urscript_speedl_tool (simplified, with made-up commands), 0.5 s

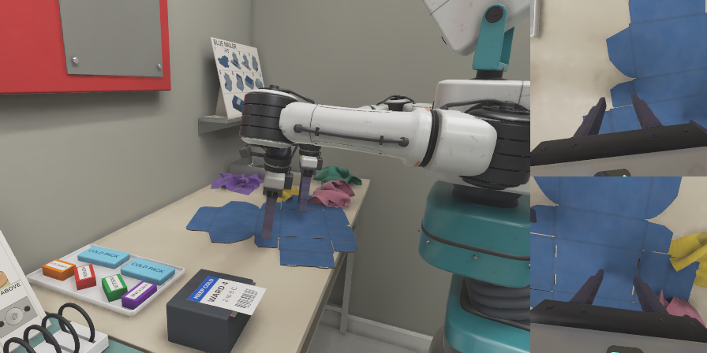R 132 385 1068, -7 100 0, 7 0 100, 70. L 17 377 856, -10 99 8, 8 -7 99, 60. Base. Camera 429, 1 27 96, 100 -3 0

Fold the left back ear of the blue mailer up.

right: speedl(in_tool([-0.009, 0.000, 0.057, 0.00, 0.00, 0.00]), a=5)
right: rq_move(115)
left: speedl(in_tool([-0.002, -0.001, 0.013, 0.00, 0.00, 0.00]), a=5)
left: rq_move(136)
set_base([0.000, 0.000, 0.000])
